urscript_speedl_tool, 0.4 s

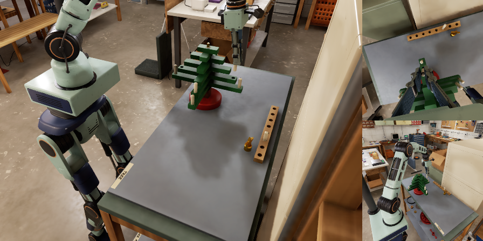R 203 467 915, 14 99 -6, -41 0 -91, 12. Base. Camera 707, -1 64 77, 100 1 0

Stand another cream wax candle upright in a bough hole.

speedl(in_tool([-0.004, -0.002, 0.008, 0.00, 0.00, 0.00]), a=5)
rq_move(240)
set_base([0.000, 0.000, 0.000])
